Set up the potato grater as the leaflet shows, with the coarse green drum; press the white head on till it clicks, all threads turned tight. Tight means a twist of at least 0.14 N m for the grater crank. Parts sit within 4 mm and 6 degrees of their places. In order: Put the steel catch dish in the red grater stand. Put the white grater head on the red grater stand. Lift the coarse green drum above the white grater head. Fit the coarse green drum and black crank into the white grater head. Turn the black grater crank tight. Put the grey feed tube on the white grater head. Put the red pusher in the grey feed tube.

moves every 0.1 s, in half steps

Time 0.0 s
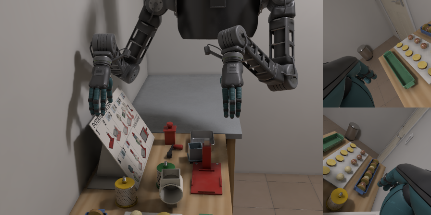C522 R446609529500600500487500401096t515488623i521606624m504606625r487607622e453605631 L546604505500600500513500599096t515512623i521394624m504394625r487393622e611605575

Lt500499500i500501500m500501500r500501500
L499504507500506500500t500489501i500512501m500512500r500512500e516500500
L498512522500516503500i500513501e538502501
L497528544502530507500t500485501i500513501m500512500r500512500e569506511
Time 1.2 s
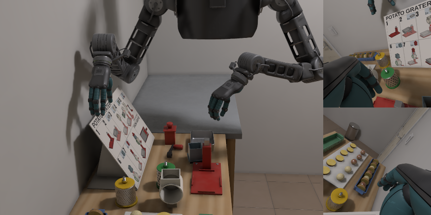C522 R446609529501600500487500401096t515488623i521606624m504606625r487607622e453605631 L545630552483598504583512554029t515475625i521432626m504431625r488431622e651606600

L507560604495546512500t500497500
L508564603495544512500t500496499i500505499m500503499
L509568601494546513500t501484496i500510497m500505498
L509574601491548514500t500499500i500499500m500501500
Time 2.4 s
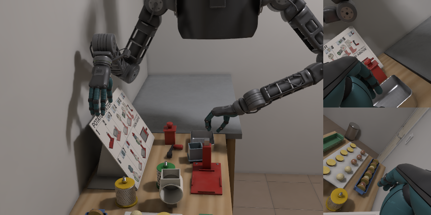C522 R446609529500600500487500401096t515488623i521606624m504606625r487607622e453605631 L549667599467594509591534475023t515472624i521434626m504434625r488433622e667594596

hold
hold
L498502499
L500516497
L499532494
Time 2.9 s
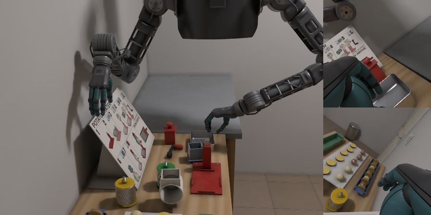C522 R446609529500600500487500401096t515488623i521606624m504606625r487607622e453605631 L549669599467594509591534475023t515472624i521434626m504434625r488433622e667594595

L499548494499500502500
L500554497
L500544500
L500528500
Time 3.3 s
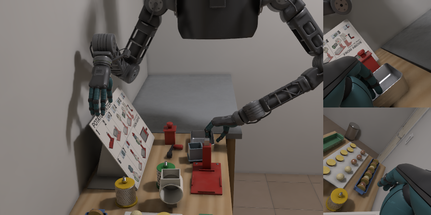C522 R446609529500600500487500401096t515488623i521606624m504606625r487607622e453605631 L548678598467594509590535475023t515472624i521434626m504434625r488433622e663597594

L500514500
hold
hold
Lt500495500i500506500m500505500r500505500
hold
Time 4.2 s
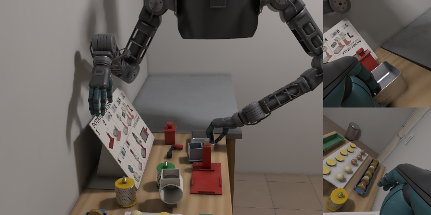C522 R446609529500600500487500401096t515488623i521606624m504606625r487607622e453605631 L548680598467594509590535475007t515465624i521443626m504443626r488442622e662598595

Lt500496500i500501499m500506500r500506500
Lt500496500m500506499r500506500
Lt500495500
L500490500t500494498i500505499r500506500
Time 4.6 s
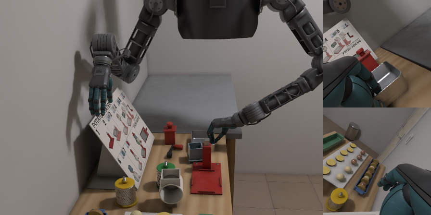C522 R446609529500600500487500401096t515488623i521606624m504606625r487607622e453605631 L548680598467594509590535475001t515462625i521444625m504448626r487448622e662598595

L500476500t502482492i499513496m500505497
L501452498t503471484i499519492m501509494
L501430496t504468483i498520491m501510494r501506497
L499406489502500501500r502507496
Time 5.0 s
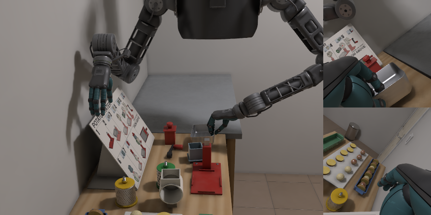C522 R446609529500600500487500401096t515488623i521606624m504606625r487607622e453605631 L549668597467594509591534475000t517460624i526447625m504449625r487450623e666595594

L499392479t502469484r502509495
L501390462500502503500r501506497
L498396446i496521490r501504498
L496404427
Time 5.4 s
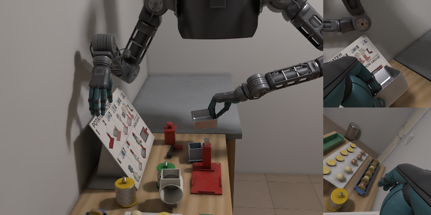C522 R446609529500600500487500401096t515488623i521606624m504606625r487607622e453605631 L549647590466594509590535474000t517459623i523446626m504450624r488453621e672588590

L495416410502502504500
L496434395
L495452384t501471485i500522489m500508496r500501499
L493470377500502503500
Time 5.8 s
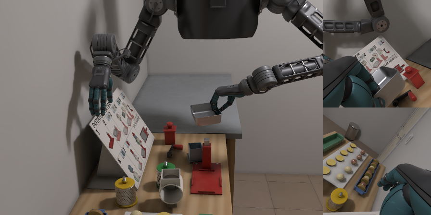C522 R446609529500600500487500401096t515488623i521606624m504606625r487607622e453605631 L548632565465593510589537473000t518459623i520445626m503450624r488454621e670583580

L493488374
L493510377500500503500
L493530383500500503500
L494550391500502503500t499471485
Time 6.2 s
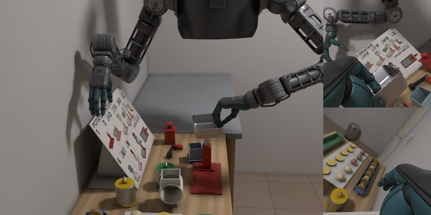C522 R446609529500600500487500401096t515488623i521606624m504606625r487607622e453605631 L546635539463592512588539473000t518459623i522446626m503450624r488453621e661586571

L492566403
L493586421502500501500
L496600439
L498606462499500502500
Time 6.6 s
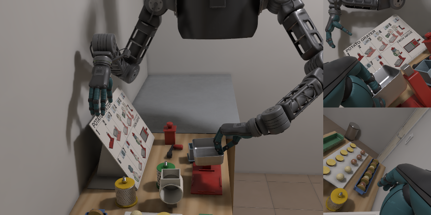C522 R446609529500600500487500401096t515488623i521606624m504606625r487607622e453605631 L545654523462591513587541472000t518459623i522446626m503450624r488453621e645593567

L499604479
L499580492
L500550497500500500500e470508496
L501524496t498471485i498523488r500502499
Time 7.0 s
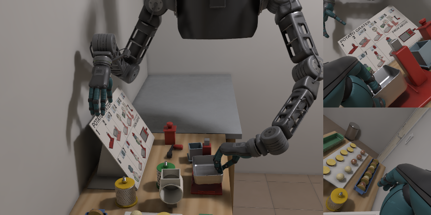C522 R446609529500600500487500401096t515488623i521606624m504606625r487607622e453605631 L544669521461591513587541472000t517459623i522446626m503450624r488453621e634597567

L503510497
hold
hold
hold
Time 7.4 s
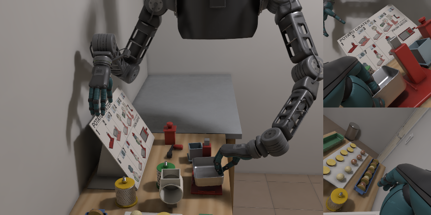C522 R446609529500600500487500401096t515488623i521606624m504606625r487607622e453605631 L544670521461591513587541472000t517459623i520446625m503450624r488453621e633597567

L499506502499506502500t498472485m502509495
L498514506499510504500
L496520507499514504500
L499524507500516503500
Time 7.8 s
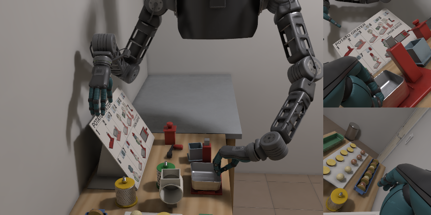C522 R446609529500600500487500401096t515488623i521606624m504606625r487607622e453605631 L544672522460590515583543465000t513455622i520449624m503451623r488454620e629598566

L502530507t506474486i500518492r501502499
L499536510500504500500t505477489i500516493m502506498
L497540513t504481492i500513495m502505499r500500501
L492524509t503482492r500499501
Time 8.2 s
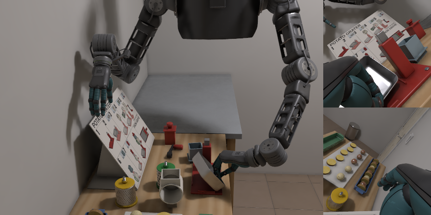C522 R446609529500600500487500401096t515488623i521606624m504606625r487607622e453605631 L544677523459590517581544462000t515456622i518448625m504451624r489455620e623598565

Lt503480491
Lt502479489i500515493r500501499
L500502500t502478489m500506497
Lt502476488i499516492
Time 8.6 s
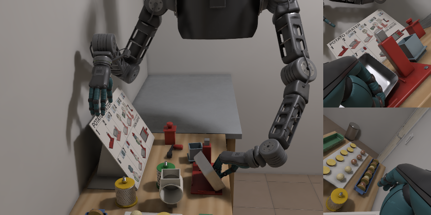C522 R446609529500600500487500401096t515488623i521606624m504606625r487607622e453605631 L544678523460590517582544462000t517457623i522449625m505451624r488456620e623598565

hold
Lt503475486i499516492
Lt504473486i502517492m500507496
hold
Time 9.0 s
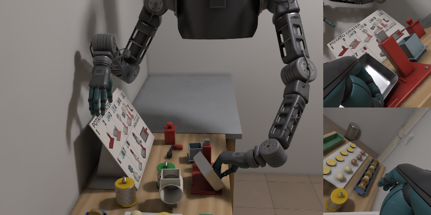C522 R446609529500600500487500401096t515488623i521606624m504606625r487607622e453605631 L544678523460590517582544462000t516457623i520448625m504452624r488456620e623598565

Lt503480490i502513494m500503498r499496501
L497500500500498500500t499498498i499498499m500491501r499486502
L494500501500494500500t498514501i500488500m500484501r499482502
L494498501498490499500t499518502i499485500m500487501r500481501
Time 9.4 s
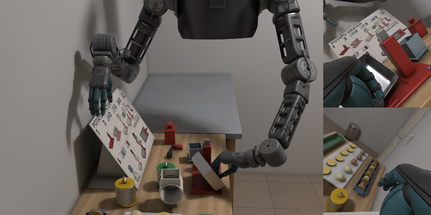C522 R446609529500600500487500401096t515488623i521606624m504606625r487607622e453605631 L543678523459590516582544464000t516458622i522445624m504445624r487444621e623598565

L493498499500488497500i500487501m500488501r500489500
L491496498500484497500t500508501i499492501r500494500
L490496499500480500500
L490496502500480500500i499499500
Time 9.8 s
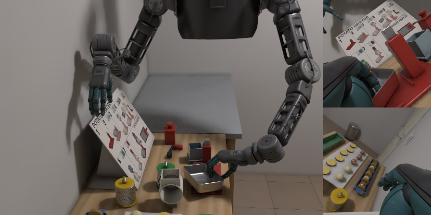C522 R446609529500600500487500401096t515488623i521606624m504606625r487607622e453605631 L541677522459590510587543475027t515474624i521430626m504433625r487432622e628600569

L490498502498478499500
L487498500498478499500i500502500
L490500499498478499500e521504515
L488498498498480499500
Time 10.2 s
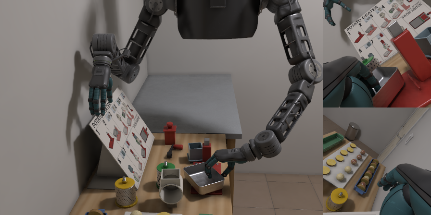C522 R446609529500600500487500401096t515488623i521606624m504606625r487607622e453605631 L539677522459591504590541488027t515474624i521432626m504433625r487432622e633602573

L490500499500482500500
L492502501500482500500
L494500501500486500500
L496500502500490500500
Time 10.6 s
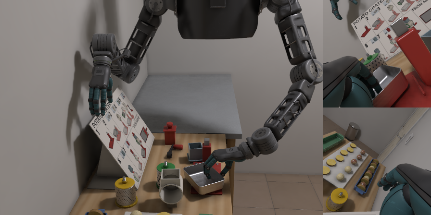C522 R446609529500600500487500401096t515488623i521606624m504606625r487607622e453605631 L537677522459591499591541500026t515474624i521432626m504433625r487432622e635602576

L498500499498494499500
L498500499
hold
hold
hold
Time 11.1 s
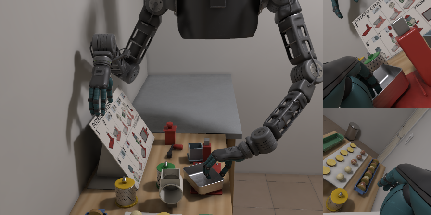C522 R446609529500600500487500401096t515488623i521606624m504606625r487607622e453605631 L537677522460591497591540501026t515474624i521432626m504433625r487432622e636603576

L503500503501494498500t500497499i500502499r500501500
L505498507503490497500t500491498i500506499m500501500
L509498510502486494500t500496499i500503499
L511498512502482494500t501490498i500506499m500503500
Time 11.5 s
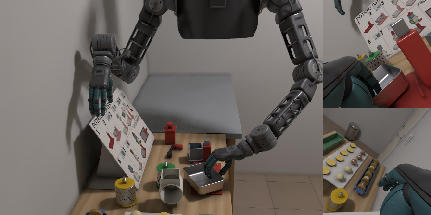C522 R446609529500600500487500401096t515488623i521606624m504606625r487607622e453605631 L538676523462592496592538508018t515468623i521437625m504433625r487433622e639602577

L509496510501482496500t500504501i500497500m500500501
L506496508501488496500i500496501
L502498504501494498500m500499500
L500500500500498500500
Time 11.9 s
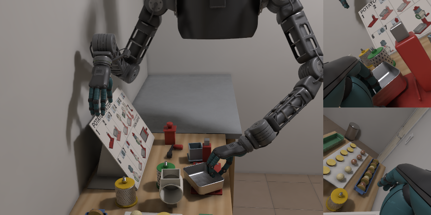C522 R446609529500600500487500401096t515488623i521606624m504606625r487607622e453605631 L540676524465594493592535517022t515471624i521434625m504434626r487433622e644601578

hold
hold
Lt500495500i500505500m500505500r500505500
hold
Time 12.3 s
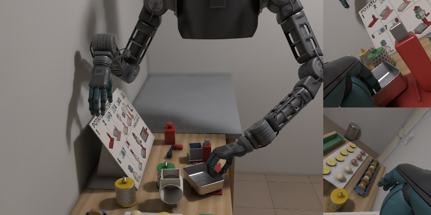C522 R446609529500600500487500401096t515488623i521606624m504606625r487607622e453605631 L540676525465594493592535517019t515470624i521436625m504436625r487436622e644601578

Li500505500m500505500r500505500
Lt500497500i500505500m500505500r500505500
Lt500497500i500505500m500505500r500505500
Lt500497500i500506500m500505500r500505500
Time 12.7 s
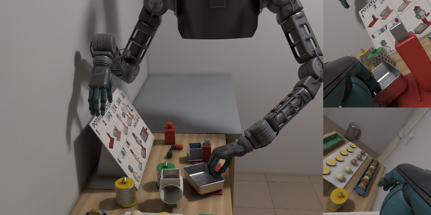C522 R446609529500600500487500401096t515488623i521606624m504606625r487607622e453605631 L540676525465593493592535517008t515466624i521442626m504442625r487442622e644601578

Lt500497500i500506500m500505500r500505500
Lt500497500i500506500m500505500r500505500
Lt499496500i500506499m500505500r500505500
Li500503499
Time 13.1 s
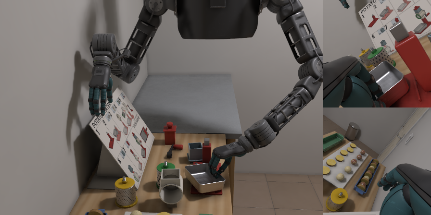C522 R446609529500600500487500401096t515488623i521606624m504606625r487607622e453605631 L540676525465594493592535517001t515463625i521447626m504448625r487448622e644601578

Lt500494498i499505498m500501499r500506500
Lt502481492i499512495m500504497
Lt504470485i498519491m501507495
Lt504469484i498521490m501508495r502506497
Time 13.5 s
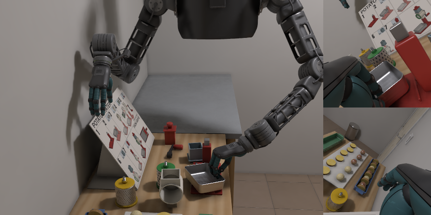C522 R446609529500600500487500401096t515488623i521606624m504606625r487607622e453605631 L540676525465594493592535517000t516460623i522447626m504449624r487451623e644601578

L500498500t504469484i497522489m501509495r502507497
L500490500m500509496
L500480500r501506497e516488487
L503462497e524478481
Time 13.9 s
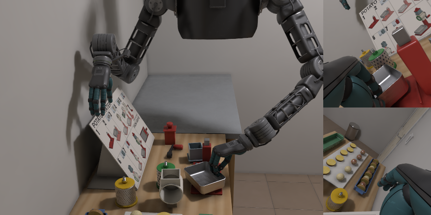C522 R446609529500600500487500401096t515488623i521606624m504606625r487607622e453605631 L540673525465594493592535517000t516460623i522447626m503450624r488453622e645600576

L505446491500504500500e527474481
L510446485502512501500e518478481
L513458482502522501500
L514482483500534503500
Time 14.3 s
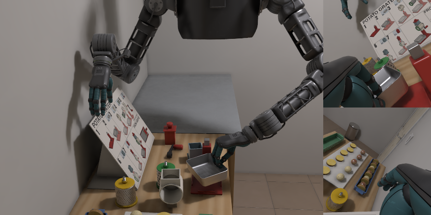C522 R446609529500600500487500401096t515488623i521606624m504606625r487607622e453605631 L542663522465594498593535506000t517460623i522447626m503450624r488454621e649595572

L512508486501544506500
L509524495502546507500
L507526501502544507500
L506518502501532506500t502470485i497523489m502507496
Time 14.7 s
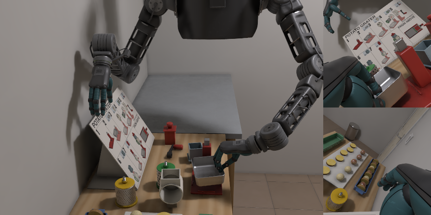C522 R446609529500600500487500401096t515488623i521606624m504606625r487607622e453605631 L544668521462592511589540477000t517460623i522447626m503450624r488454621e639597568

L503510503499520504500
L503504503499510502500
L502502501500504500500
hold
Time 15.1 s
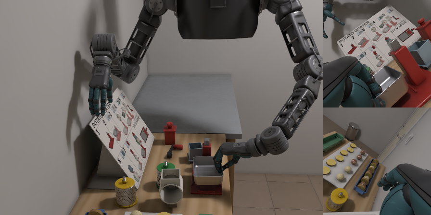C522 R446609529500600500487500401096t515488623i521606624m504606625r487607622e453605631 L545669522461591513586541471000t517460623i522447626m505450625r488454621e635597566

hold
hold
L499506502500502500500
L497512503502506501500
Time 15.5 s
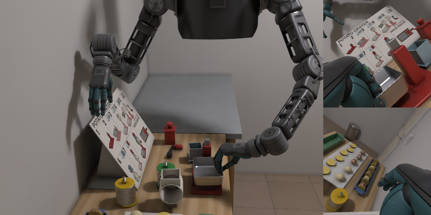C522 R446609529500600500487500401096t515488623i521606624m504606625r487607622e453605631 L544670522462591513586541470000t517460623i522447626m505450625r488454621e634597566

L496520505502508501500
L495524503500510503500
L497524503
L499520502
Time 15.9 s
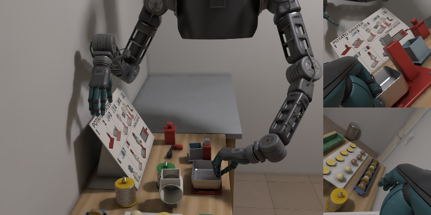C522 R446609529500600500487500401096t515488623i521606624m504606625r487607622e453605631 L544675523461591516584542465000t517460623i522447626m505450625r488454621e628597565

L502516501
L501510498
L500504497
hold
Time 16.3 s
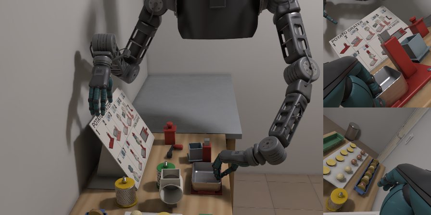C522 R446609529500600500487500401096t515488623i521606624m504606625r487607622e453605631 L544677523461591516584542465000t517460623i522447626m505450625r488454621e625598565

L500500500t501470485i497524488m499507496
hold
R503500500 Lt500477490i498518492m500505498r501503498
R514502502 Lt500492497i500506498m501502499r500501499
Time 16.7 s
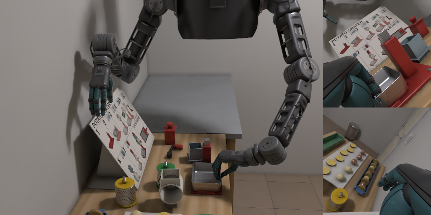C522 R447609529500600500487500401096t515488623i521606624m504606625r487607622e454605631 L544677523461591516584542465000t516460623i519447626m504450625r488453621e626598565

R530502504 Lt501501500i502499500m501499500r500499500
R559506507 Lt501503500i502497500m500497500r500497500
R583508512 Lt500505500i501496500m500495500r500495500
R602510515 Lt498512500i500487499m501486500r499481501
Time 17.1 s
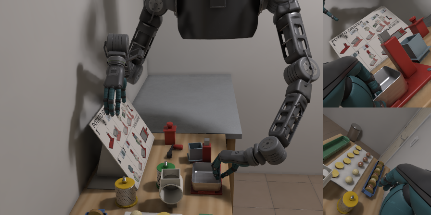C522 R461610531500600500487500401096t515488623i521606624m504606625r487607622e457607632 L544677523461591516584542465005t517464624i522442626m504446625r487449621e626598565

R609510516 Lr500484501
R612510515 L500498500t498506500i499493499m500492500r500488500
R612510515 Lt499501501i499499500
R612510515 L500492500i500502500m499499500
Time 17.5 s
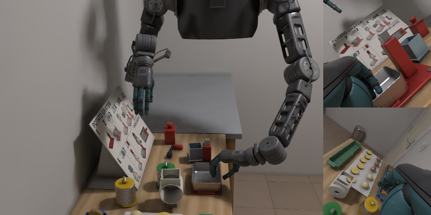C522 R485613534500600500487500401096t515488623i521606624m504606625r487607622e465611633 L544676523461591516584542466023t515473624i521433625m505435625r487434622e626598565

R609510516 L500480500
R605508514 L500454500i500501500e538488495
R593508513500500500500 L501428498e555482494
R569506508 L501406498500498500500e563476493
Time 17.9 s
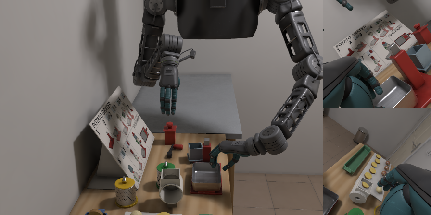C522 R507614537500600500487500401096t515488623i521606624m504606625r487607622e474613632 L544665523461591515584542466023t515472625i521435625m504434625r487434622e633596565

R542504506 L502396501
R520502504 L500390503500496500500
L502388501501494498500
L503396503501494498500
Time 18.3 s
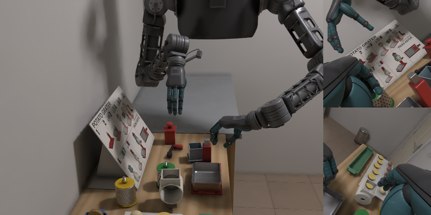C522 R510615538500600500487500401096t515488623i521606624m504606625r487607622e477614631 L544641523462591514586541469022t515472625i521435625m504434625r487434622e646589564

L503408503500494500500e540468492
L500434503e529474493
L502460501500496500500
L499482502
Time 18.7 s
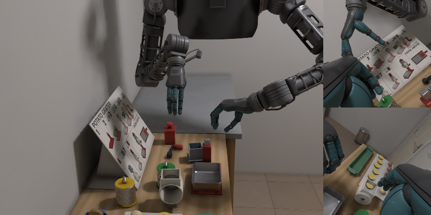C522 R510615538500600500487500401096t515488623i521606624m504606625r487607622e477614631 L545628524462592512587540472022t515472625i521435625m504434625r487434622e653584562

hold
hold
B500500499
B500500492
B500500480
